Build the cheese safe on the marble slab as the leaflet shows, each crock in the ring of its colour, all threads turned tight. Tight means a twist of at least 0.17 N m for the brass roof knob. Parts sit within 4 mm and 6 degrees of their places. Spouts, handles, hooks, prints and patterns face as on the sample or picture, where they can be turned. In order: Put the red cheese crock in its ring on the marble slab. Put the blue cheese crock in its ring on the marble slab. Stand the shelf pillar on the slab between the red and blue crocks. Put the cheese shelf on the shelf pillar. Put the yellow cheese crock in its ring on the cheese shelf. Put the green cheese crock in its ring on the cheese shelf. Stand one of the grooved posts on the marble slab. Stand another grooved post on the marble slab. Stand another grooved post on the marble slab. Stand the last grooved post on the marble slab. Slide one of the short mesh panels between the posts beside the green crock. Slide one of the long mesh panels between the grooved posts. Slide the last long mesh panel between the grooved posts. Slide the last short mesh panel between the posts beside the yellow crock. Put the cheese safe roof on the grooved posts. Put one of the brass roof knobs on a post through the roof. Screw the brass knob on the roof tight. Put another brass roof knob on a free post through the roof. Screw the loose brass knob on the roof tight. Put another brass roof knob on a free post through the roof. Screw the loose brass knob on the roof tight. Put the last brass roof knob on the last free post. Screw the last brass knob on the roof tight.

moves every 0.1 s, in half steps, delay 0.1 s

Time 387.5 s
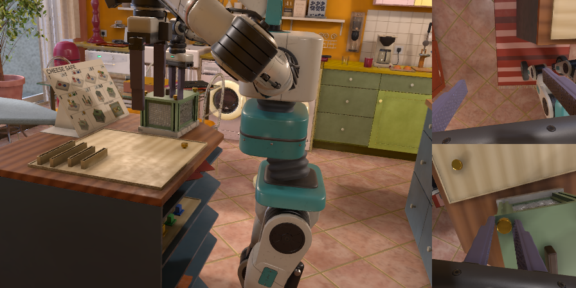C519 R465581635500600500411500546031e528530674 L465547462500600500517500599128e511511411

R500500500500394500500
R500500500500394500500e503496500
R500500500500396500500
R500500500500396500500
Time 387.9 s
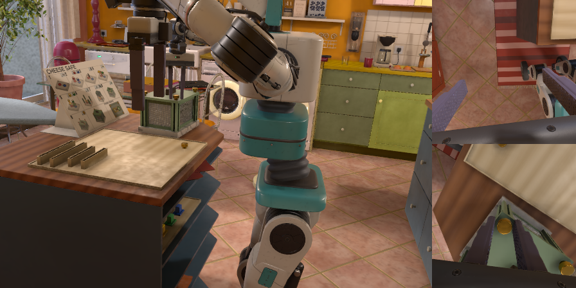C519 R465581635500600500405500468031e528530674 L465547462500600500517500599128e511512411

R500500500500394500500
R500500500500394500500
R500500500500394500500
R500500500500394500500e498496499
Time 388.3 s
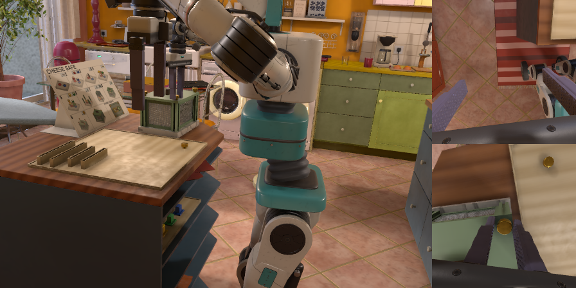C519 R465581635500600500458500409031e528531674 L465547462500600500517500599128e511512412

R500500500502398501500
R500500500502412501500
R500500500501436498496
R500500500500484500500
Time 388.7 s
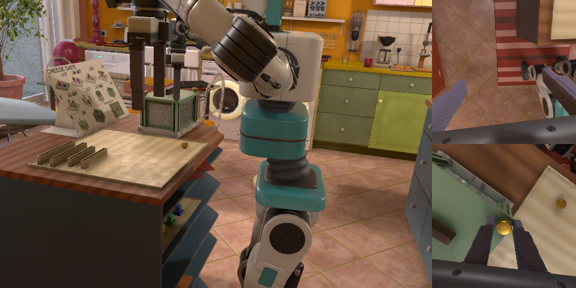C519 R465581635500600500522500403031e527530674 L465547462500600500517500599128e511511411

R500500500500534500500
R500500500500572500496
R500500500500592500500
R500500500500600500496e503492500
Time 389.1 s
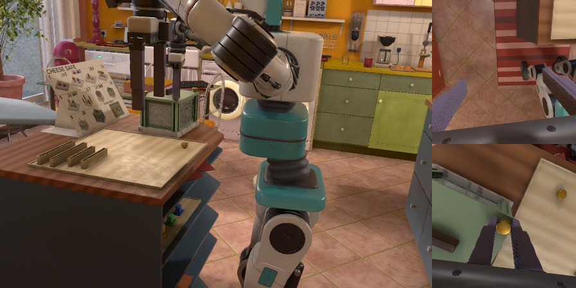C519 R465581635500600500477500403025e528531674 L465547462500600500517500599128e511511411

R500500500500602500500
R500500500500604500500
R500500500500604500500
R500500500499602502500
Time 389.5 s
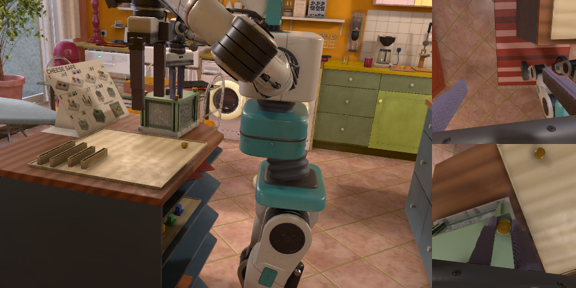C519 R465581635500600500414500448024e527530674 L465547462500600500517500599128e511511411

R502500501499602502500
R502500501500602500500
R500500500500602500500e504494501
R502500501500602500500
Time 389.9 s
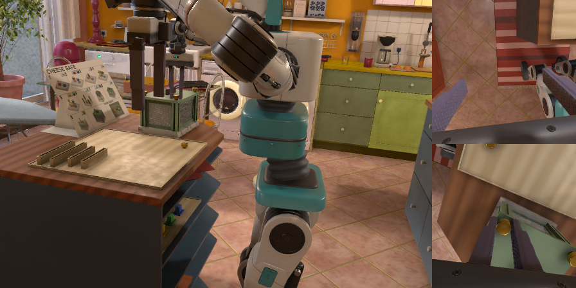C519 R465581635500600500403500524024e528529674 L465547462500600500517500599128e511512411

R502500501500604500500
R502500501500604500500
R502500501502602501500
R502500501502602501500
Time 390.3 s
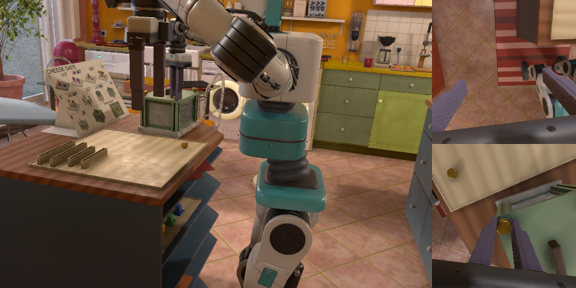C519 R465581635500600500448500586025e528529674 L465547462500600500517500599128e511512411

R503500500500602500500
R503500500500604500500e498494499
R503500500500604500500
R503500500500604500500
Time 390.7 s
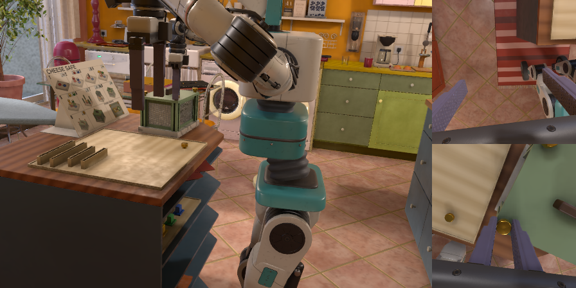C519 R465581635499600500524500597025e528529674 L465547462500600500517500599128e511511411

R503500500498604499500
R500500500498604499500
R499500502500604500500e498494499
R499500502501604498500
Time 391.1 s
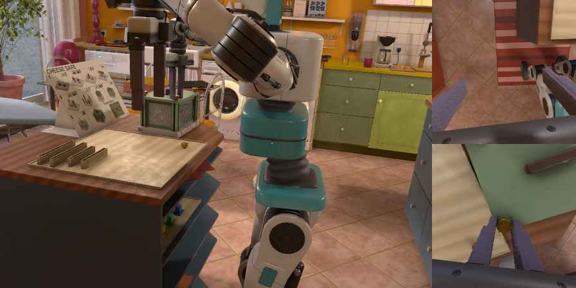C519 R465581635500600499585500552026e528529674 L465547462500600500517500599128e511511411

R500500500500602500500
R502500501500590500500
R502500501500570500500
R502500501501540498500
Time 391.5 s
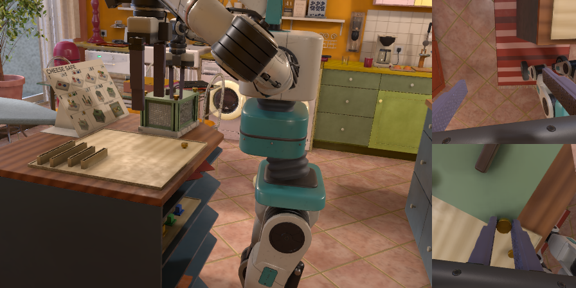C519 R465581635499600500599501489025e528529674 L465547462500600500517500599128e511511411

hold
R502500501500504500500
hold
R502500501500502500490
